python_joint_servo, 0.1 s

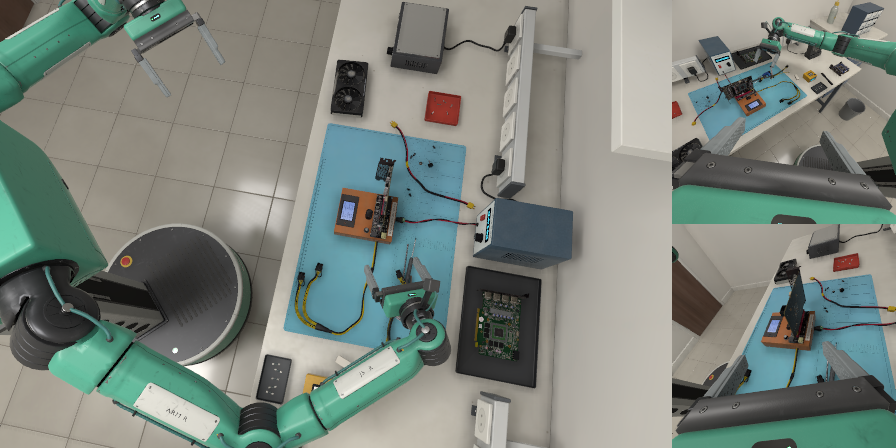R joints 42 60 -32 69 -60 81 -68, 645 -467 171, 24 80 -54, 90 -39 -17, 110. L joints 67 29 -34 116 -83 87 -10, 495 33 435, 3 -78 -63, -100 -2 -3, 110. Torso joints 659. Camera 446 -531 1116, 15 23 -96, 83 -56 0
right.servo_j([0.727, 1.044, -0.563, 1.198, -1.041, 1.412, -1.186])
right.gripper.move(0.110)
left.servo_j([1.173, 0.508, -0.599, 2.026, -1.443, 1.514, -0.179])
left.gripper.move(0.110)
torso.move(0.659)

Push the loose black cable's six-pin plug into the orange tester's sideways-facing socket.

right.servo_j([0.808, 1.028, -0.723, 1.098, -1.017, 1.395, -1.328])
left.servo_j([1.170, 0.509, -0.599, 2.027, -1.444, 1.513, -0.180])
torso.move(0.661)
